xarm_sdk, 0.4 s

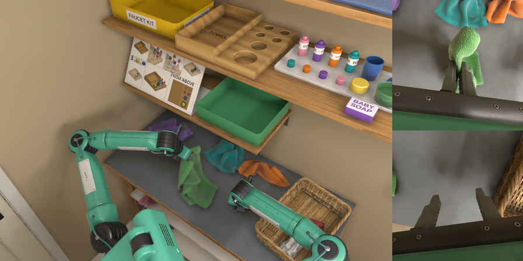R 533 -45 107, 24 8 -97, 35 -94 0, 60. L 536 247 257, 51 -4 -86, -6 -100 1, 6. Base. Camera -155 -385 1362, 54 45 -71, 61 -79 -4
right.set_servo_cartesian([532.7, -45.3, 106.9, 179.7, -14.4, 20.5])
right.set_gripper_position(463)
left.set_servo_cartesian([536.0, 246.8, 257.4, 179.3, -31.1, -3.0])
left.set_gripper_position(49)
base.move(0.0, 0.0, 0.0)

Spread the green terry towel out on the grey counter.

right.set_servo_cartesian([532.7, -45.0, 106.8, 179.7, -14.4, 20.5])
left.set_servo_cartesian([539.1, 287.1, 221.9, 179.3, -27.5, 0.4])
left.set_gripper_position(44)
base.move(0.0, 0.2, 0.0)
